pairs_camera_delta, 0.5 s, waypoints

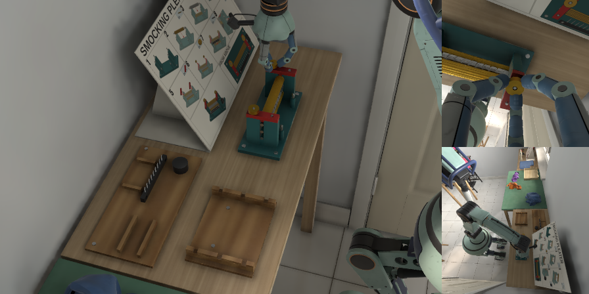R 122 -201 1459, 4 68 73, 50 -65 58, 18, tips 0 -17 146, 14 9 146, -14 9 146. Base. Camera 1051, -4 -68 -73

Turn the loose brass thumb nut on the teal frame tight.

position x=-1 y=+0 z=+0 rotation rx=+3.1 ry=+46.2 rz=+49.6 grip=-15 thumb thumb_x=+0 thumb_y=+13 thumb_z=-7 index index_x=-16 index_y=-11 index_z=-10 middle middle_x=+15 middle_y=-13 middle_z=-10 | base forward=+0 left=+0 turn_left=+0.0
